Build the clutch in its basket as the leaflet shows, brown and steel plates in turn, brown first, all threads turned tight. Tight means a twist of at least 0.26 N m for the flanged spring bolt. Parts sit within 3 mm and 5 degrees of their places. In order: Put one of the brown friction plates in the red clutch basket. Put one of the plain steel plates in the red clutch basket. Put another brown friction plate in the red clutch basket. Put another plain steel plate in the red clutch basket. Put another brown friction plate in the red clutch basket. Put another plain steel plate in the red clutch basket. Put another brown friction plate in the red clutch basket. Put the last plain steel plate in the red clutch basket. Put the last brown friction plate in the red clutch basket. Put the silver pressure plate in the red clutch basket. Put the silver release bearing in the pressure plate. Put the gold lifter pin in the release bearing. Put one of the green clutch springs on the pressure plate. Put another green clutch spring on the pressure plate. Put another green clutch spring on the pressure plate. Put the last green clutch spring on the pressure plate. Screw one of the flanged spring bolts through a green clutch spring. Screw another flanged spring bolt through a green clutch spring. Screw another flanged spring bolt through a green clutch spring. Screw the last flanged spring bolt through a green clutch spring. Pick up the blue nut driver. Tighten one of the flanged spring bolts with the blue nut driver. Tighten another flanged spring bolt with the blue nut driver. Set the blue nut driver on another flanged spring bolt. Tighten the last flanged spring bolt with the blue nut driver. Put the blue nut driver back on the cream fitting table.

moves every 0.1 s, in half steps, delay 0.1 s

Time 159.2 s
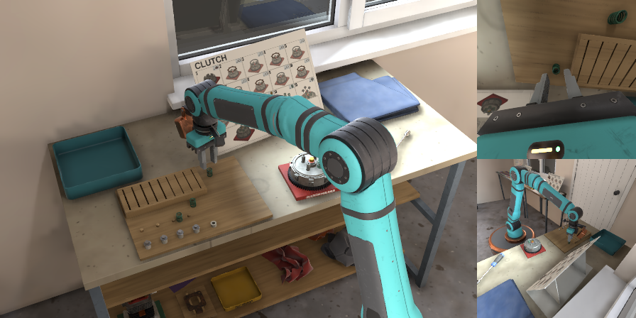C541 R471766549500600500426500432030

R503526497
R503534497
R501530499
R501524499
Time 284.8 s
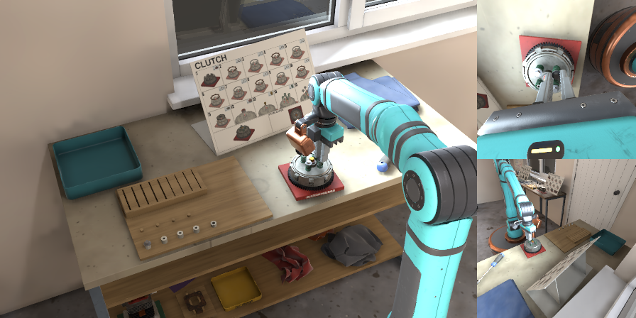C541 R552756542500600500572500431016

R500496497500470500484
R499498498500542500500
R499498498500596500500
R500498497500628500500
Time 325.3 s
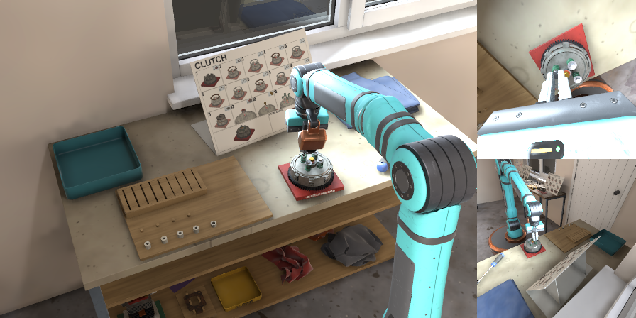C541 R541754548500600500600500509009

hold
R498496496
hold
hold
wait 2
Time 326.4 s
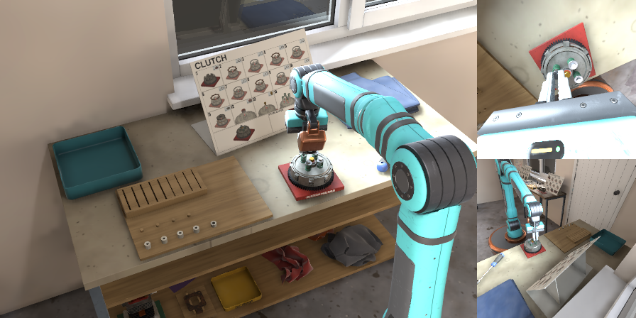C541 R541754548500600500600500509009

R500508498
R500506498
R500504498
hold
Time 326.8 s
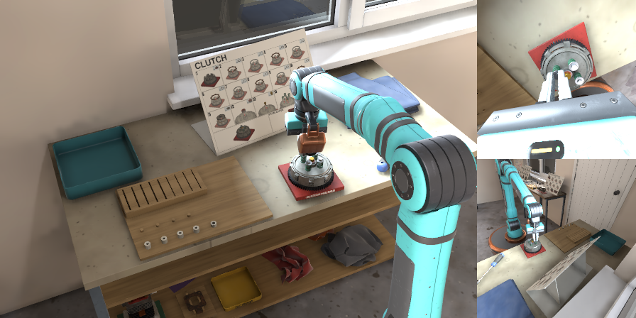C541 R541756548500600500600500509009

hold
R500498498500506500500
R500498498500544500500
R500498498500588500500
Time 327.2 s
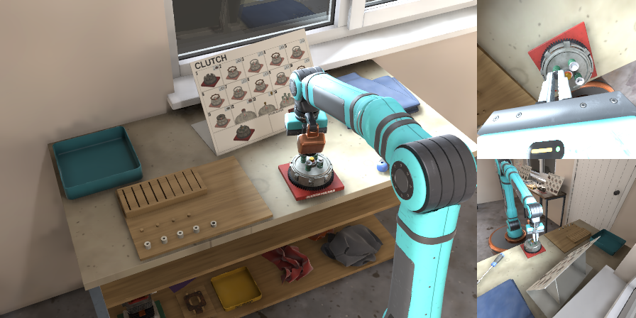C541 R541756548500600500600500507009

R500498498500622502500
R500498498500636502500
R499498498501638502500
R499498498501640502500
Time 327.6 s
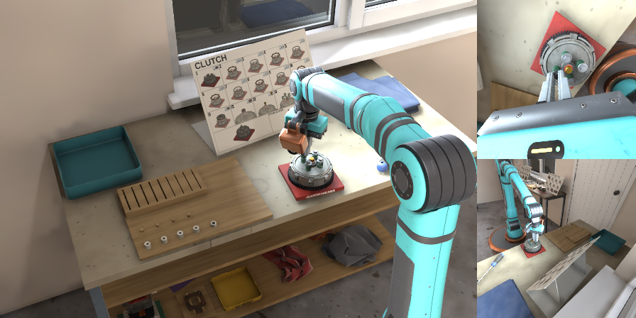C541 R541756548500600500582500442009

R500498497501640502500
R500498497502640501500
R499498497500638500500
R499498498500638500500
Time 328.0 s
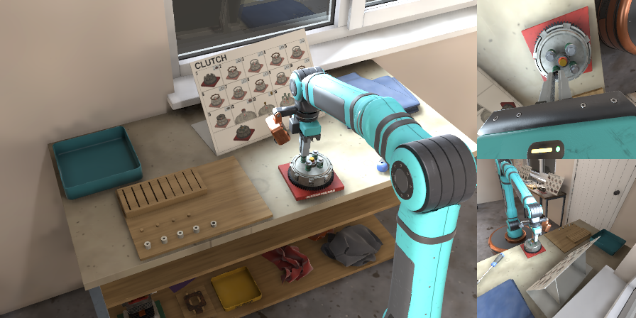C541 R541756548500600500514500401009

R498498498500640500500
R500498498502640502500
R499498498503640501500
R499498498503638501500
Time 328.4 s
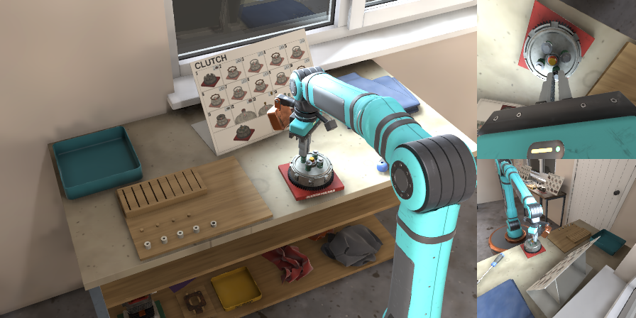C541 R541756548500600500438500422009

R499498499500640500500
R498498499500640500500
R500498500500640500500
R500498500500638500500
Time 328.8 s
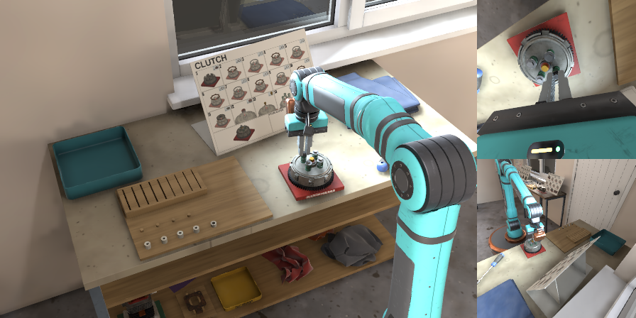C541 R541756548500600500400500492009

R500496500500638500500
R500496500500640500500
R500496500502640499500
R500496500502640499500
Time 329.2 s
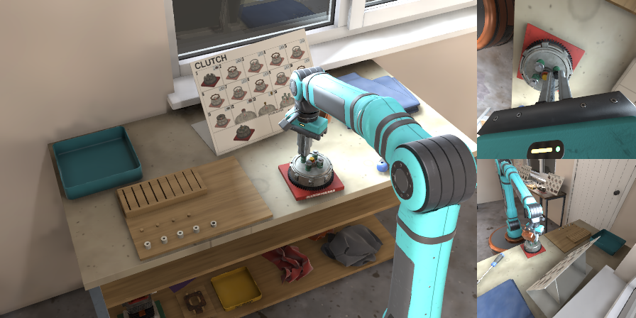C541 R541756548499600500433500574009

R501496499500638500500
R501496498500638500500
R501496498500640500500
R500496498500640500500
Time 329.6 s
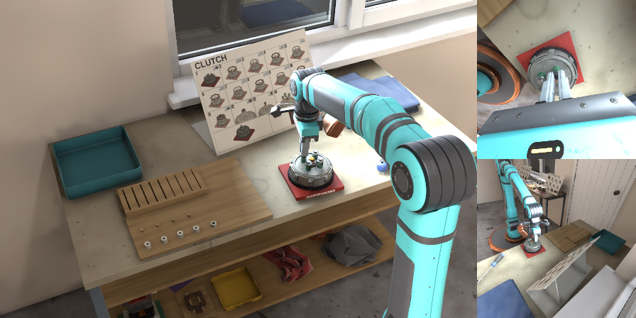C541 R541756548499600500508500600009

R500496498500640500500
R501496498498640501500
R501496497498618501500
R500496497498576501500
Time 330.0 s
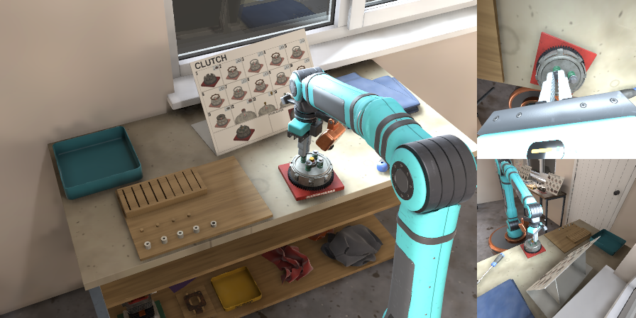C541 R541756548500600501571500570009

R500496497500514500510
R501496498500446500507
R501496498500396500500
R500498497500368500500
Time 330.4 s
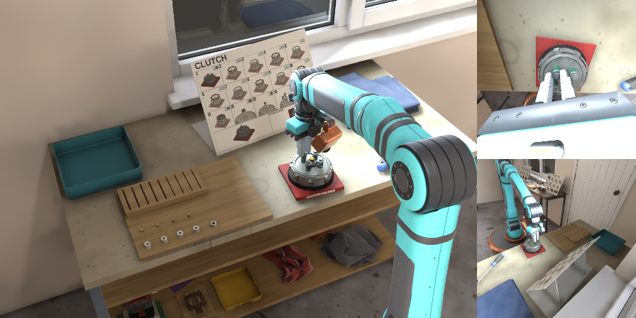C541 R541756548500600500567500574016

R500498497501360499500
R499498498502358499500
R499498498502358499500
R500498498500358500500
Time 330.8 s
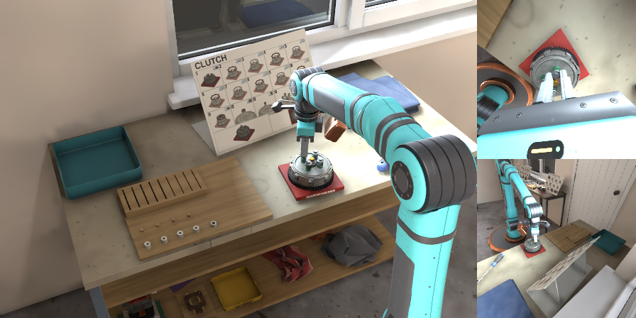C541 R541756548500600500502500600016

R500496496500358500500
R501496496500358500500
R499496497503358499500
R500498497503358500500
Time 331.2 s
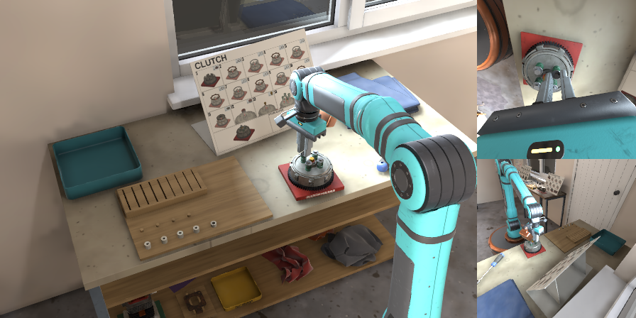C541 R541756548500600500421500561016

R500498497502358499500
R501498497500358500500
R500498498500358500500
R500496498500358500500
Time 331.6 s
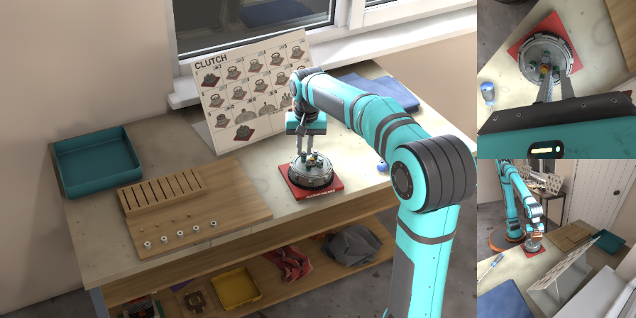C541 R541756548500600500400500493016

R500496498500358500500
R501496498500358500500
R499498497500358500500
R500498497500358500500
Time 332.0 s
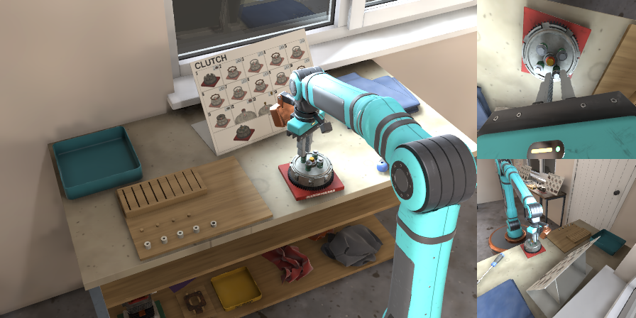C541 R541756548500600500438500422016

R501498497500358500500
R499498498500358500500
R500498498500358500500
R500498498500358500500
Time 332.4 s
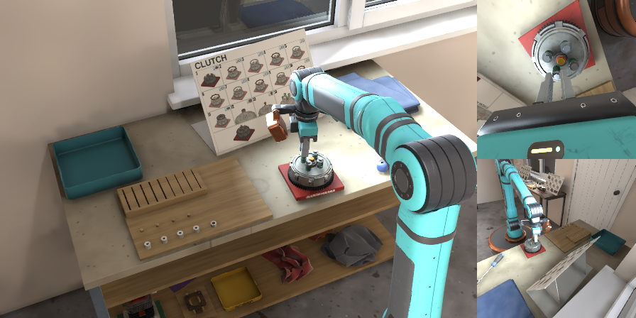C541 R541756548500600500526500404016

R501496498500358500500
R499496497500372500500
R500496497500412500500
R500498497500470500484
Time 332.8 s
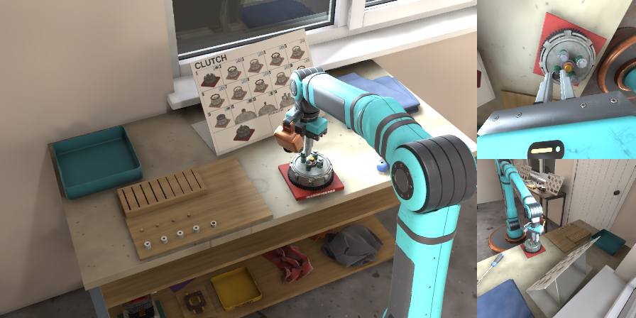C541 R541756548500600500582501442016

R501498497500542500500
R501498497500596500500
R499498498500628500500
R500498497500640500500
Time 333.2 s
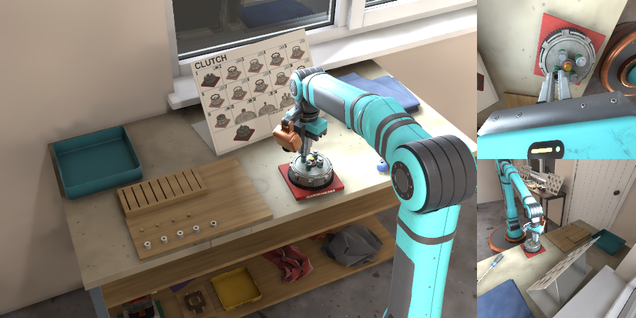C541 R541756548500600500558500419009

R500498497500642500500
R499498497500642500500
R500498498500642500500
R500498498500642500500
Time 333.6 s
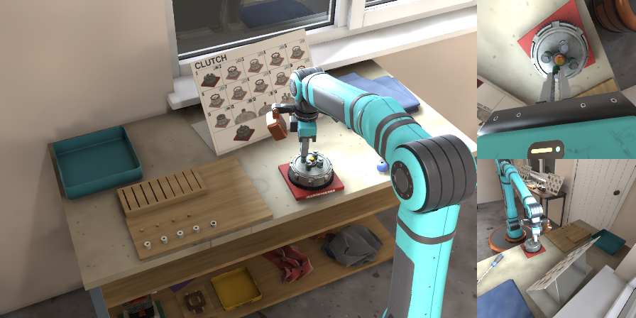C541 R541756548500600500490500401009

R500498498500642502500
R499498498503642501500
R499498498502642499500
R499498499500642500500
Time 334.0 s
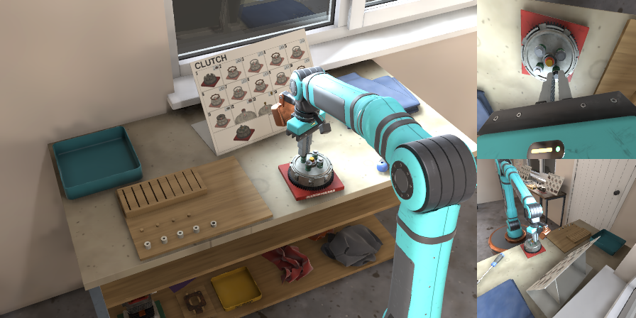C541 R541756548500600500414500449009

R500498500500642500500
R501498498500642500500
R500498498500642500500
R500498498502642500500
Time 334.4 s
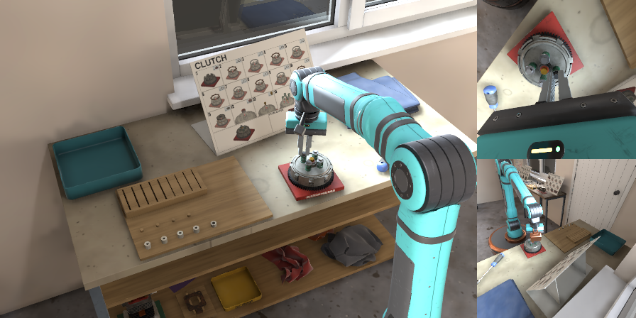C541 R541756548499600500402500519009

R499498498500642500500
R499498498500642500500
R500498500500642500500
R501498498500642500500
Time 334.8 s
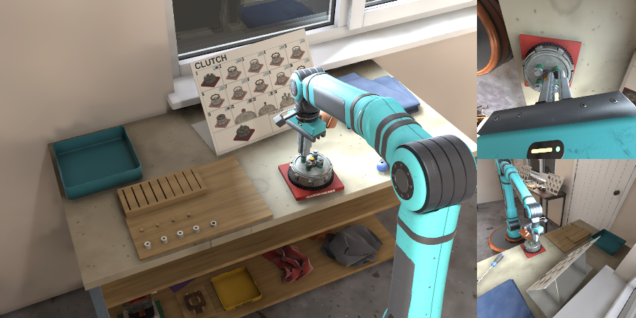C541 R541756548499600500448499585009

R501498498498642499500
R500498498500642500500
R500498498498642500500
R500498498500642500500
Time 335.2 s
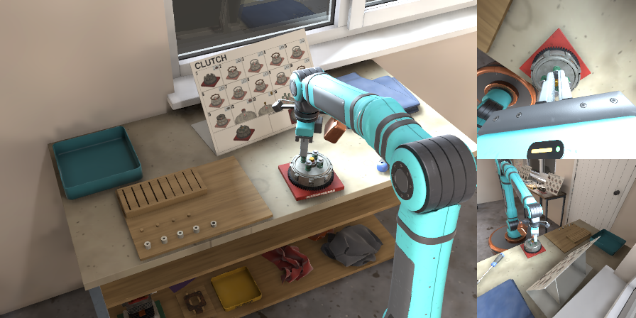C541 R541756548500600501528500596009

R499498498498636501500
R501498497500596500500
R500498497500552500500
hold
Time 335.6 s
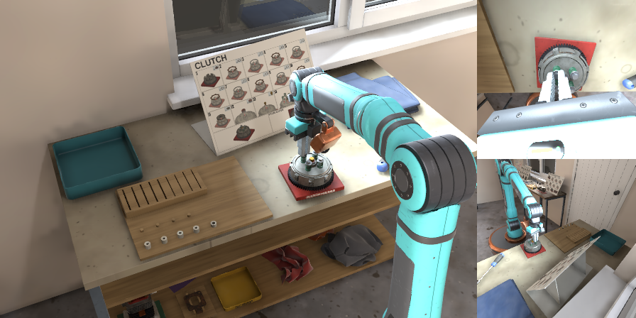C541 R541757548500600500585500553009

hold
hold
hold
R501498498500454500510
R501498498500408500507
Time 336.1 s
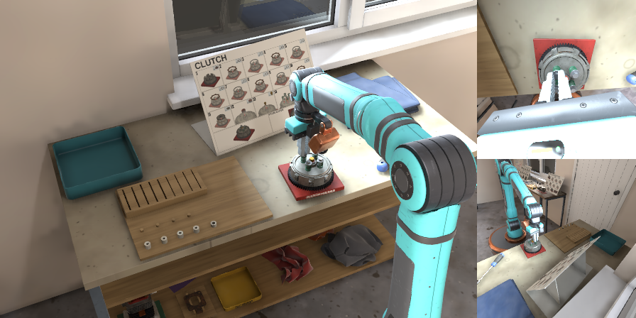C541 R541757548500600500586500552009

R501498498500372500500
R500498497500360500500
R499498498500358500500
R499498498502358499500
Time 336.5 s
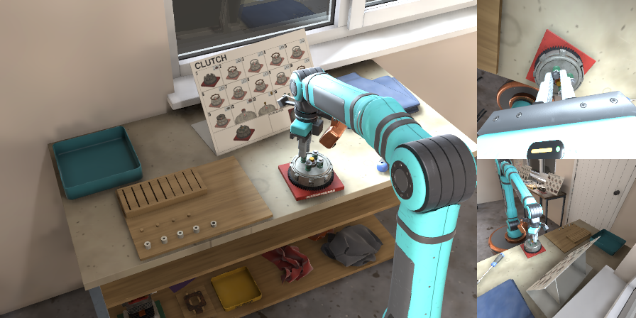C541 R541757548500600500540500592016

R500496498502358500500
R500496496502358500500
R501496496500358500500
R499498497500358500500
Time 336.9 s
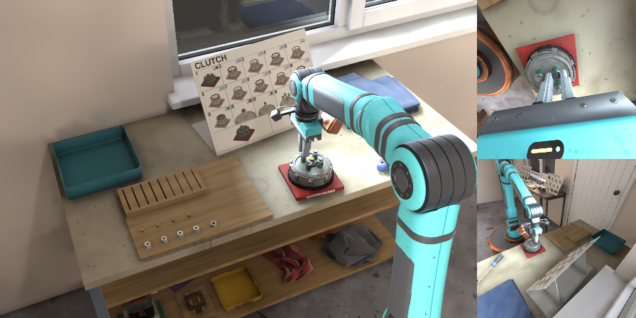C541 R541757548500600500459500591016

R500498497500358500500
R500498497501358501500
R501496497503358501500
R501496497502358499500
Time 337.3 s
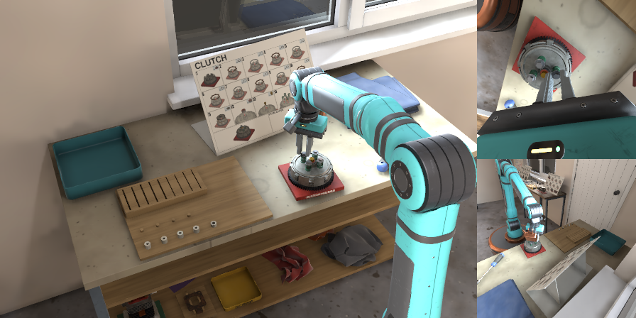C541 R541757548500600500405500532016

R500496498502358500500
R500498498500358500500
R501498498500358500500
R499498497500358500500
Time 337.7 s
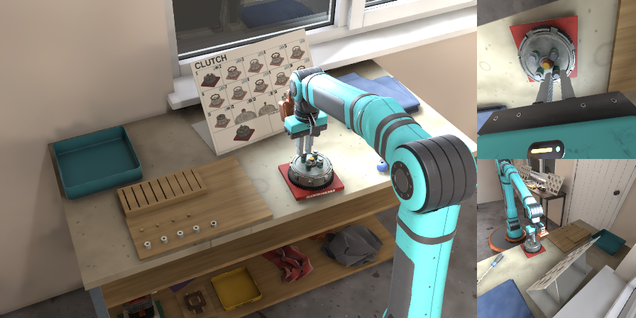C541 R541757548500600500413500451016

R500498497500358500500
R500498497500358500500
R501498497500358500500
R500496498500358500500
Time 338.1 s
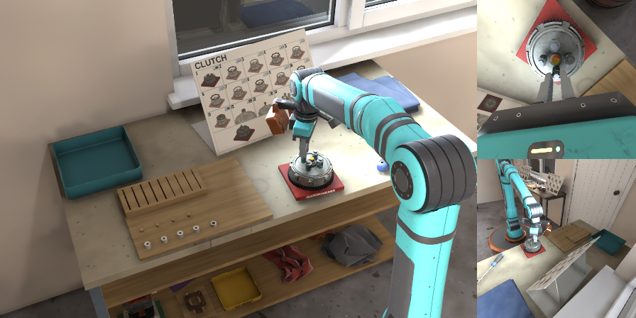C541 R541757548500600500487500401016

R500496498500358500500
R500496498500358500500
R501498498500360500500
R499498497500396500500
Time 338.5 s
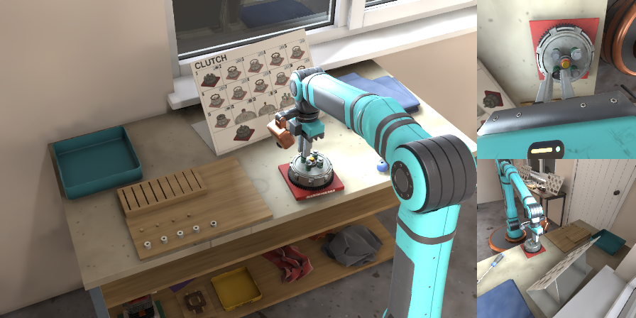C541 R541757548500600500557500418016

R499498499500444500484
R499498498500516500500
R499498498500576500500
R499498498500620500500
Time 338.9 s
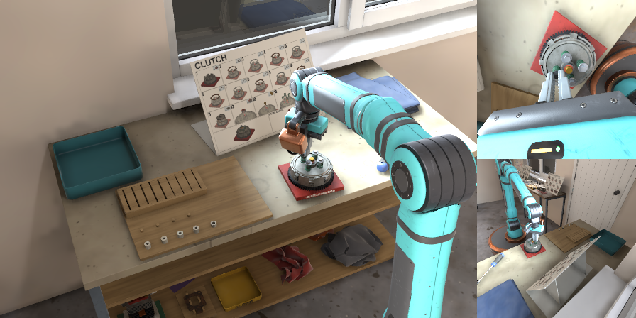C541 R541757548499600500585500448009

R500498497500638500500
R500498497500642500500
R499498497500642500500
R499498498500642500500
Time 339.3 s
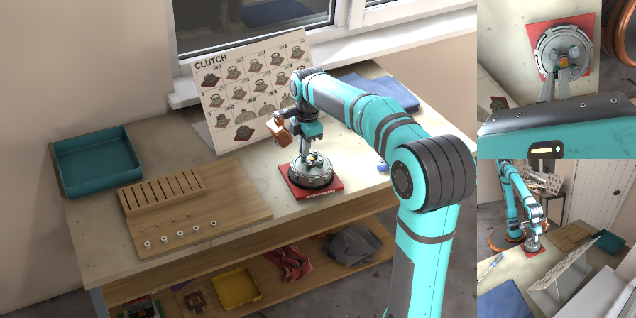C541 R541757548500600500528500404009

R500498498500642500500
R500498498502642500500
R499498498502642499500
R499498498502642499500
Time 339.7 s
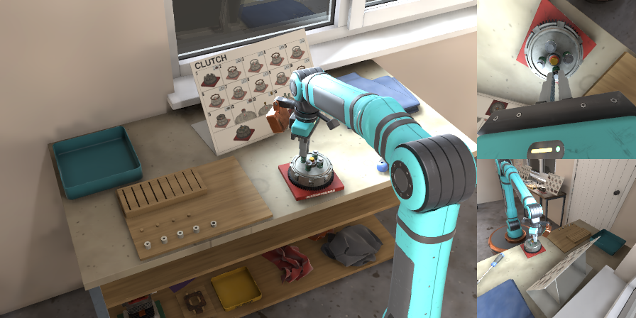C541 R541757548500600500440500420009

R499498499500642500500
R498498499500642500500
R500498500500642500500
R500498498502642500500
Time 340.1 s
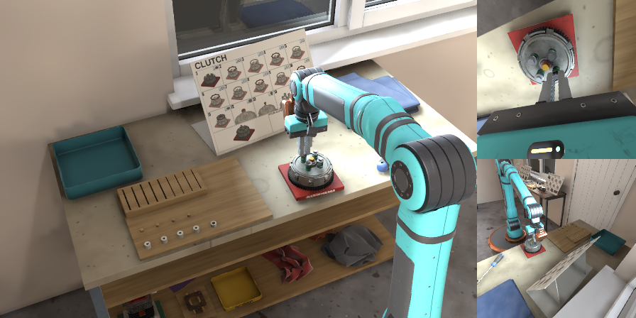C541 R541757548500600500402500480009

R500498498502642500500
R500498498502642500500
R499498498500642500500
R500498500500642500500
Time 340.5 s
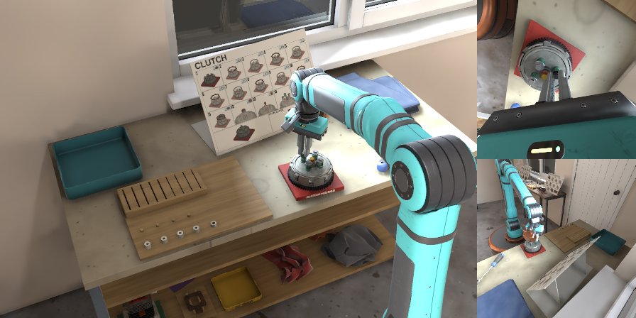C541 R541757548499600500426499567009

R501498499500642500500
R501498498500642500500
R501498498498642499500
R500498498498642500500
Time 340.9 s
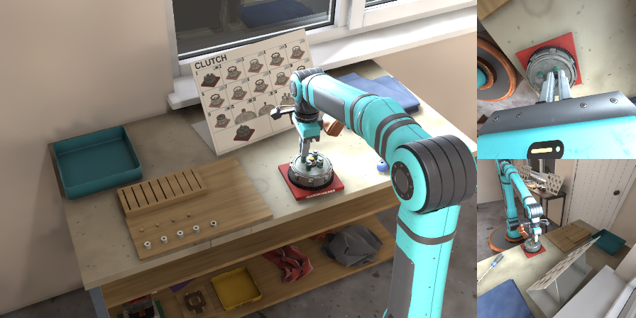C541 R541757548500600501489499599009

R500498498498642500500
R499498498500642500500
R501498497500614500500
R500498497500568500510
